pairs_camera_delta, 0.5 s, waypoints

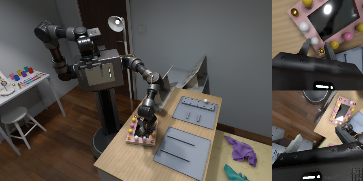R -274 -89 1087, 6 81 59, 96 -21 18, 110. L 68 323 1262, -9 64 77, 85 -36 40, 45. Base. Camera 1100, -6 -81 -59

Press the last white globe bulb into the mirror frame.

R: position x=+0 y=+0 z=+0 | L: position x=+152 y=-87 z=+72 rotation rx=+0.6 ry=+21.1 rz=+12.5 | base forward=+0 left=+0 turn_left=+0.0
